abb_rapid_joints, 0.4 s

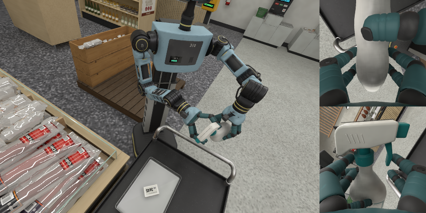R joints 3 -9 -16 118 16 -42 125, 574 -22 351, 88 47 -10, 19 -53 -83, 66, tips 19 -42 131, 19 41 131, -19 39 131, -19 -42 131. L joints 74 19 -59 79 -109 104 -108, 544 70 313, 4 -12 -99, -94 -34 1, 48, tips 19 32 130, 19 -33 131, -19 -33 131, -19 32 131. Torso joints 776. Camera 855 -382 815, -67 28 -69, 24 96 16
T_ROB_R: MoveAbsJ [3.4,-8.9,-16.1,117.7,16.2,-41.8,125.3], vmax, fine, tool0;
T_ROB_R: g_MoveTo 66.3;
T_ROB_R: Set_thumb [18.6,-41.6,130.9];
T_ROB_R: Set_index [18.6,40.9,130.5];
T_ROB_R: Set_middle [-18.6,38.9,130.8];
T_ROB_R: Set_ring [-18.6,-42.3,131.2];
T_ROB_L: MoveAbsJ [73.6,19.4,-59.4,78.7,-108.7,103.6,-108.4], vmax, fine, tool0;
T_ROB_L: g_MoveTo 48.5;
T_ROB_L: Set_thumb [18.6,32.1,130.4];
T_ROB_L: Set_index [18.6,-32.5,131.0];
T_ROB_L: Set_middle [-18.6,-32.9,131.1];
T_ROB_L: Set_ring [-18.6,32.1,130.9];
Set_torso [776.1];

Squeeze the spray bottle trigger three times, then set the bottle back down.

T_ROB_R: MoveAbsJ [3.4,-9.2,-16.2,117.9,15.9,-42.1,125.3], vmax, fine, tool0;
T_ROB_R: g_MoveTo 43.0;
T_ROB_R: Set_thumb [18.6,-31.1,130.8];
T_ROB_R: Set_index [18.6,27.1,129.6];
T_ROB_R: Set_middle [-18.6,23.0,129.6];
T_ROB_R: Set_ring [-18.6,-30.2,130.1];
T_ROB_L: MoveAbsJ [73.8,19.5,-59.3,78.9,-108.6,103.7,-108.2], vmax, fine, tool0;
T_ROB_L: g_MoveTo 33.5;
T_ROB_L: Set_thumb [18.6,4.5,121.7];
T_ROB_L: Set_index [18.6,8.4,114.1];
T_ROB_L: Set_middle [-18.6,10.0,112.1];
T_ROB_L: Set_ring [-18.6,-7.8,114.2];
